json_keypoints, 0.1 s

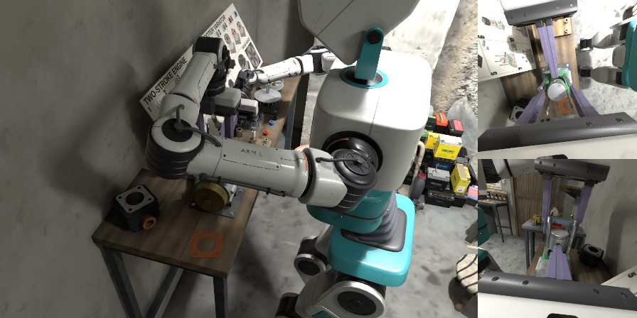R 399 30 172, -10 96 -26, 99 11 0, 0. L 394 76 209, 0 0 -100, -100 -8 0, 64. Base. Camera 34 773 824, 29 -70 -65, -92 -39 0
{"right": {"points": [410.9, -85.0, 203.8, 388.6, 29.1, 172.1, 408.5, 31.2, 172.1]}, "left": {"points": [394.1, 76.5, 329.2, 352.0, 72.6, 209.4, 435.3, 79.1, 209.0]}, "base": [0.0, 0.0, 0.000]}

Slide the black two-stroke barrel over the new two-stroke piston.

{"right": {"points": [413.8, -112.3, 209.7, 377.9, -0.7, 174.1, 427.7, 3.8, 173.0]}, "left": {"points": [394.0, 76.3, 362.2, 332.6, 71.8, 242.1, 455.7, 81.4, 242.2]}, "base": [-0.1, 0.0, 0.000]}
